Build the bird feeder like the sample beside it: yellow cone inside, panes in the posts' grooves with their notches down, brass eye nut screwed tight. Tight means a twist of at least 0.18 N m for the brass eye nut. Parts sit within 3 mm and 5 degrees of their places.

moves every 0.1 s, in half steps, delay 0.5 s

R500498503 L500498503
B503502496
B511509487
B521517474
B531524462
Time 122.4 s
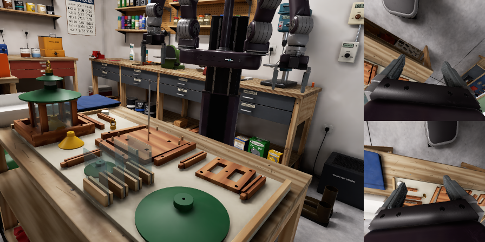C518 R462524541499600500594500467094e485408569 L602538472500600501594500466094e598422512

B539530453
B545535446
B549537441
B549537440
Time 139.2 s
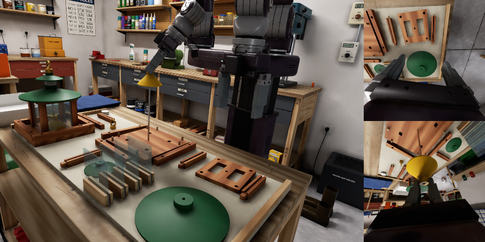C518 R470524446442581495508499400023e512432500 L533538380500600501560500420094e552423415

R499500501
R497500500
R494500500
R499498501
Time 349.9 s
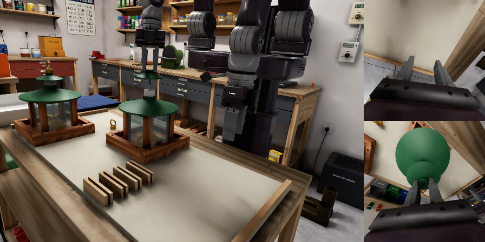C518 R471525445501598480600501508024e497415492 L535556388500600500552500586052e551434409

R501508501
R500508503
R500510503
R501510501
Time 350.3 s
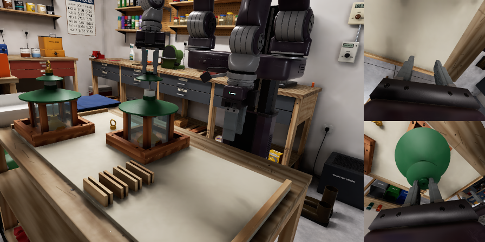C518 R471527445501598479600501508024e496416491 L535556388500600500552500586052e551434409

R501508501
R501508501
hold
R501500501
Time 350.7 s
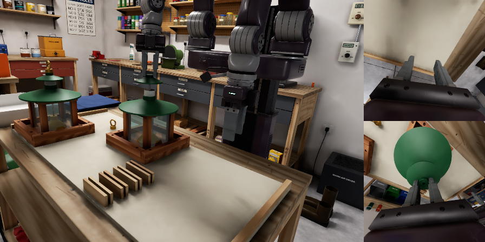C518 R471529445501598479600501508024e496417490 L535556388500600500552500586052e551434409

hold
hold
R500508503
R500518503
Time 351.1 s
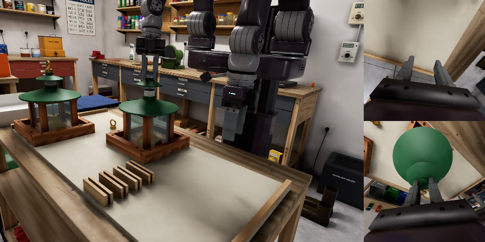C518 R471532445501598479600501508024e495418489 L535556388500600500552500586052e551434409

R500516503
R500510503
hold
hold
R501500501
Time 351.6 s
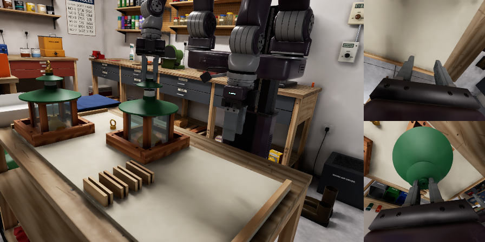C518 R471533445501598479600501508024e494420488 L535556388500600500552500586052e551434409

hold
R500498503500500500510
R500498503500500500509
hold
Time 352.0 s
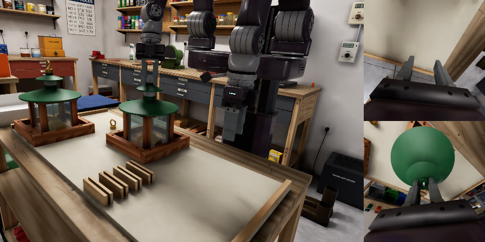C518 R471535445501598479600501508024e494421488 L535557388500600500552500586052e551434409

hold
hold
hold
R501486501
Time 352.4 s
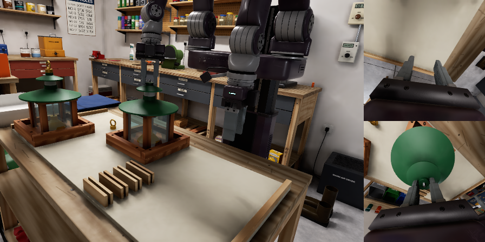C518 R471535445501598479600501508035e494421487 L535556388500600500552500586052e551434409

R500472503
R494462508501496501500
R484462518501492501490
R462482535503484503500
R440508553504474504500
R421530567507462507500
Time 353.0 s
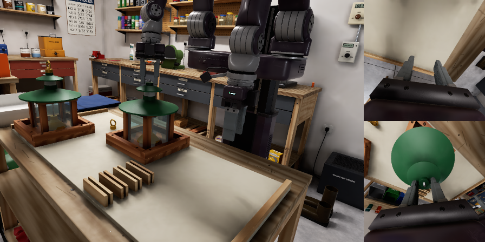C518 R471533445501598479600501508033e495419489 L535556388500600500552500586052e551434409

R412546578511448509500
R406552584512440510500
R404552585512436510500
R414560581512436510500
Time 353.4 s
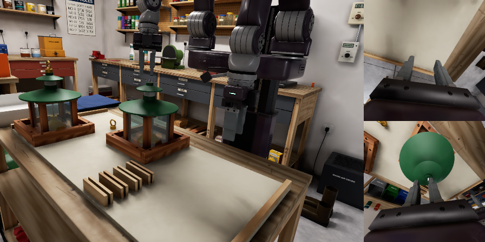C518 R467528449501598480599502515023e494417493 L535556388500600500552500586052e551434409

R423572573514438509500
R441590554512444508500
R462604535510454505500
R478600520507468505500
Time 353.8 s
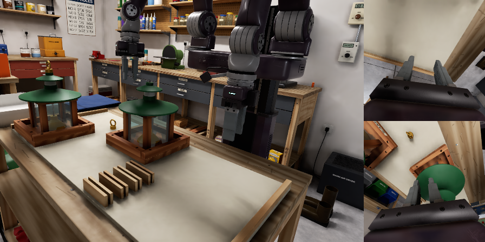C518 R448536465501599487587505549023e481423495 L535556388500600500552500586052e551434409

R491588511504480504500
R498572507
R503556503
R503536500
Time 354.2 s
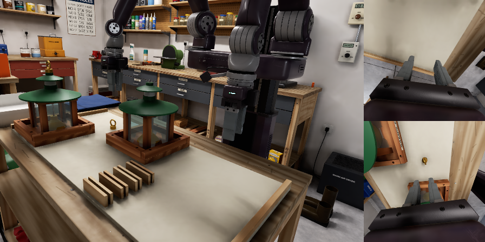C518 R430555481501600497552502585023e462442496 L535556389500600500552500586052e551434409

R503520500
R501510501
hold
hold
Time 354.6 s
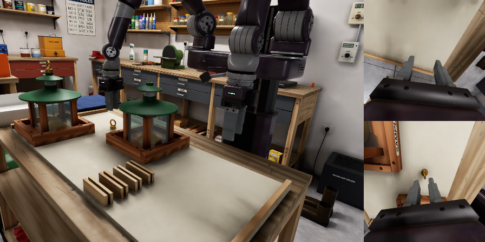C518 R427574483500600500541500591023e457455495 L534556389500600500552500586052e551434409

hold
hold
hold
hold
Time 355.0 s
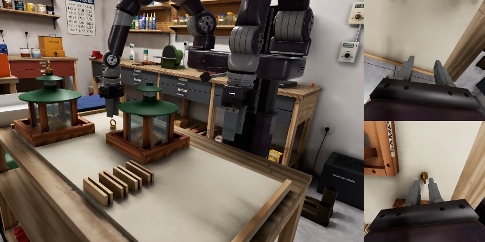C518 R427578483499600500541501591023e456458494 L535556389500600500552500586052e551434409

R501496499
hold
R503498500
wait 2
R503512500500502500500
R503526500500504500500
R503536500
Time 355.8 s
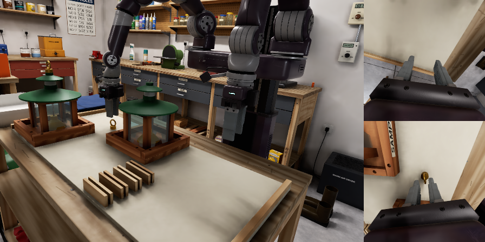C518 R427578483499600500541501591023e456458494 L535556389500600500552500586052e551434409

R503540500500502500500
R503532500
R501518501
R503508503
hold
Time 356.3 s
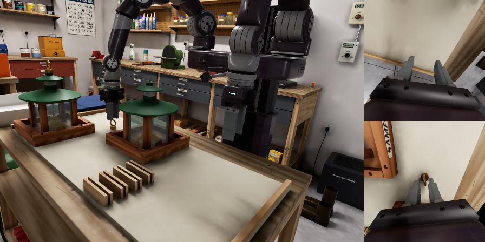C518 R428583483499600500543500590023e455462493 L535556389500600500552500586052e551434409

R503498500
R501496499500500500476
hold
R501498501
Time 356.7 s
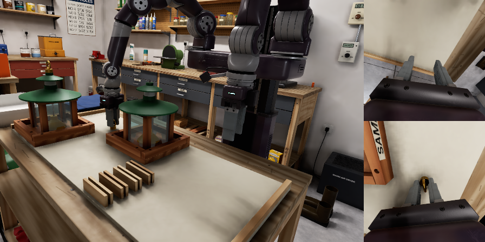C518 R428589483499600500543500590023e454467493 L534556389500600500552500586052e551434409

hold
hold
hold
hold
hold
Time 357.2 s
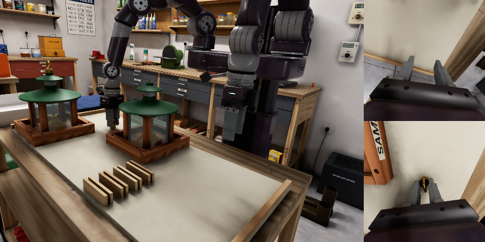C518 R428588483499600500543500590023e454467493 L535556389500600500552500586052e551434409

hold
hold
R503486500
R503472500
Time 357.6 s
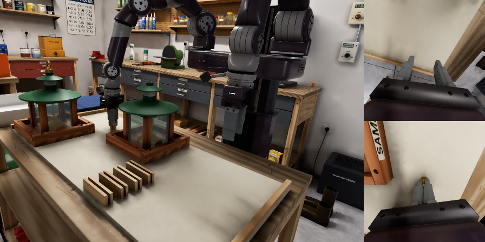C518 R428588483499600500543500590006e454467493 L535556389500600500552500586052e551434409

R503450500500498500500
R504430499500496500500
R510406493500494500500
R518390487500492500500
R531384477500490497500
R545388467500488497500
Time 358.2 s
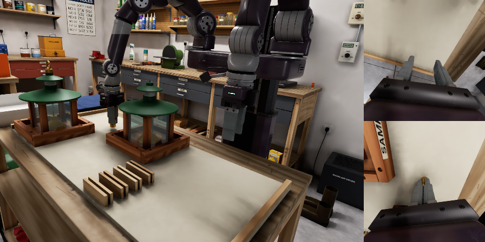C518 R428583483499600500543501590006e455462494 L534556389500600500552500586052e551434409

R559402454501486499500
R570414444501484499500
R576422438499486499500
R581424437499486499500
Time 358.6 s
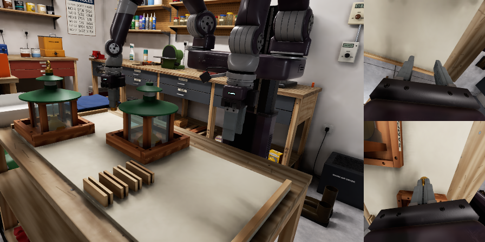C518 R431560480499600499537501593006e463442494 L535556389500600500552500586052e551434409

R579428438500488497500
R576432441500490497500
R567438446499492496500
R560448453497494497500
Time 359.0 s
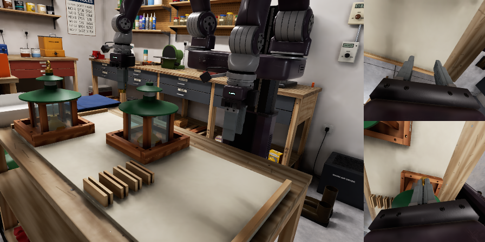C518 R445541468498600500528501596006e479427491 L535556388500600500552500586052e551434409

R551462458499496499500
R543476466
R532498476
R522516485
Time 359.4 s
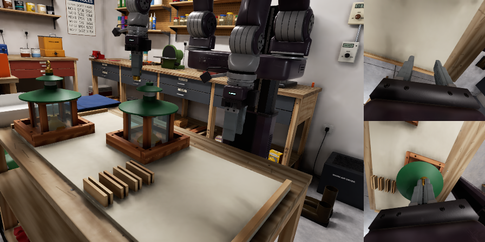C518 R461527455499600500520500598006e493418491 L535556388500600500552500586052e551434409

R510518493
R503512500
R501506501
hold
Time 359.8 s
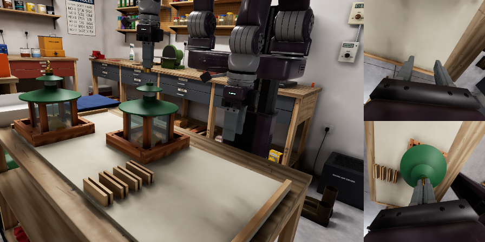C518 R470522448499600500518501598006e498416489 L535556388500600500552500586052e551434409

hold
hold
hold
hold
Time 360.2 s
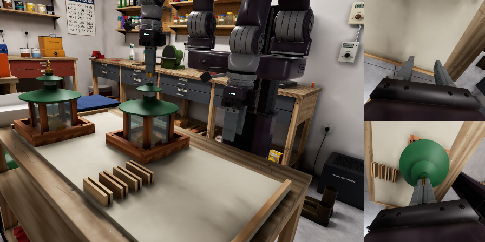C518 R472525447500600499518501598006e498417487 L535556388500600500552500586052e551434409

hold
hold
hold
R501498504
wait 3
R500502503
R500506503
R500508503
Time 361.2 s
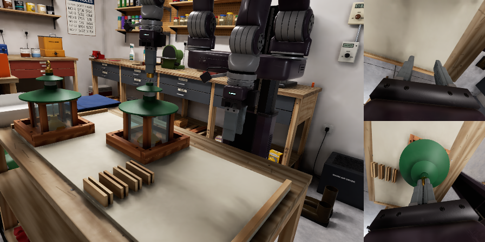C518 R472525447499600499518501598006e498417488 L535556388500600500552500586052e551434409

R500510503
R500510503
R500508503
R500506503
hold
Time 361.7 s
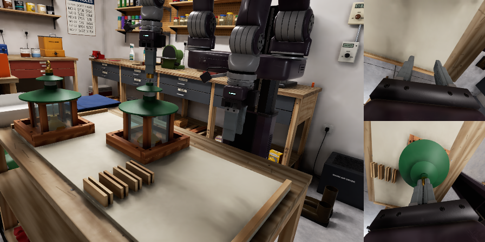C518 R472526447499600499518501598006e497418487 L535556388500600500552500586052e551434409

hold
hold
R500500506500548500510
R500500506500598500504
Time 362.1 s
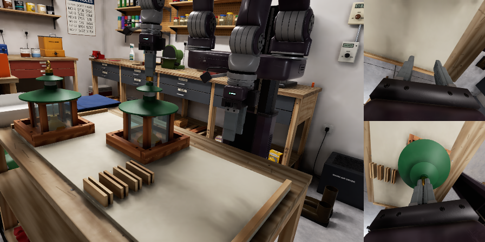C518 R471529447500600499518501598006e496419486 L535557388500600500552500586052e551434409

R500500503500616500500
R501498501500616500500
R503498503500616500500
R503498503500616500497
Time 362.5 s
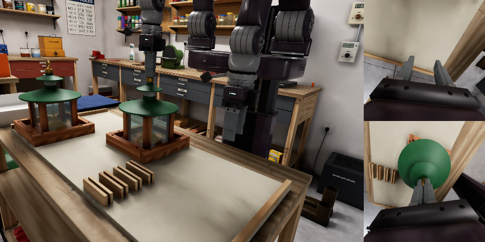C518 R472529447499600499523501597006e496419486 L535557388500600500552500586052e551434409

R503498503500616500500
R501498501500616500503
R500498503500616500500
R500498503500618500500
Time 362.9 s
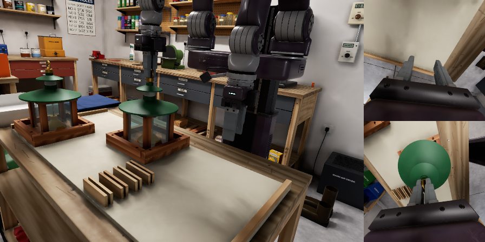C518 R471529447499600499589501546010e496419486 L535556388500600500552500586052e551434409

R500498503500616500500
R500498503500616500500
R500498503500616500500
R500498503500616500500
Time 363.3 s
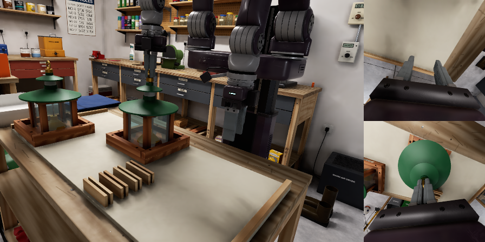C518 R471529447499600500592501461008e496419486 L535556388500600500552500586052e551434409

R500498503499618501500
R501498504499616501500e503504506
R501498504500616500500
R501498504500616500500
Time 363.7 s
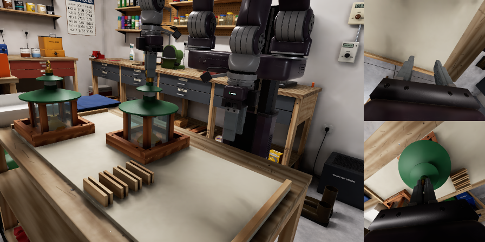C518 R471529447500600500528500404008e496419485 L535557388500600500552500586052e551434409

R501498501500616500500
R503500503500616500500
R501500501500616500500
R501500501500608500500
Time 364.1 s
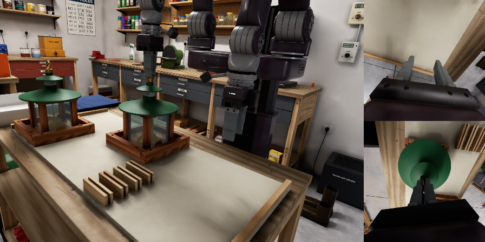C518 R471529447499600499444499417008e496419486 L535557388500600500552500586052e551434409

R501498501500568500500
hold
hold
hold
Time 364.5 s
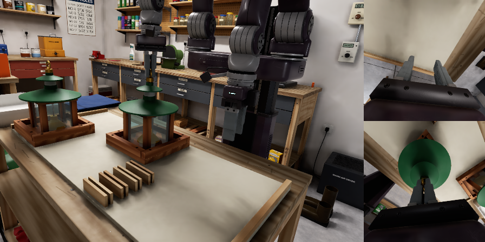C518 R471529447500600500400500491008e496419486 L535556388500600500552500586052e551434409

R501498501499452501534
R501498501499402501500
R500500503500384500500
R500500503500384500500
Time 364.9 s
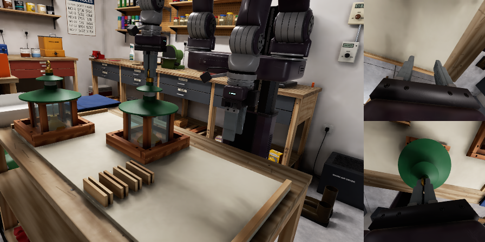C518 R471529447500600500405500532008e496419486 L535556388500600500552500586052e551434409

R501498501500382500500
R501498501500382500500
R501498501500382500500
R501498501500382500500
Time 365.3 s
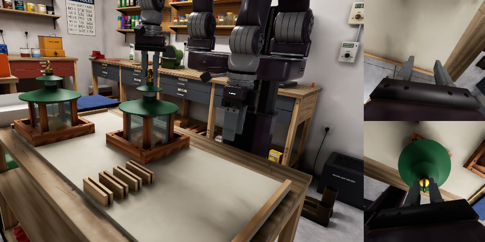C518 R471529447500600499401499485042e496419486 L535556388500600500552500586052e551434409

R501498501500382500500
R501498501500382500500
R501498501500384500500
R500498503500384500500
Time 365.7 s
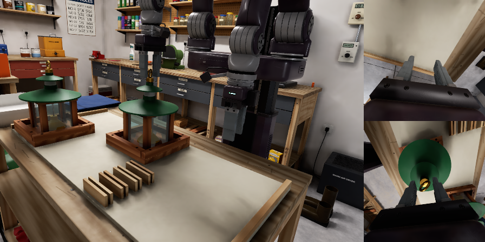C518 R471529447500600500450499414042e496419486 L535556388500600500552500586052e551434409

R500498503500382500500
R501500501500382500500
R501500501500382500500
R501498501500384500500
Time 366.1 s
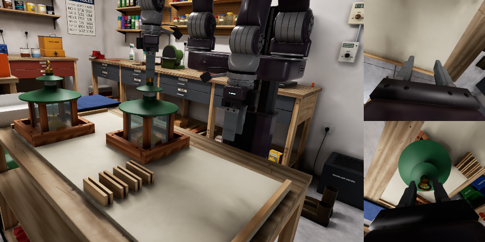C518 R471529447499600500536500407042e496419486 L535556388500600500552500586052e551434409

R501498501500382500500
R501498501500382500500
R500498503500382500500
R501498504500384500500
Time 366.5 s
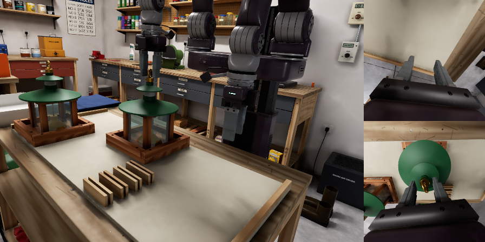C518 R471529447499600500595500469042e496419486 L535556388500600500552500586052e551434409

R503500503500382500500
R501500501500382500500
R501498501500384500500
R501498501500384500500
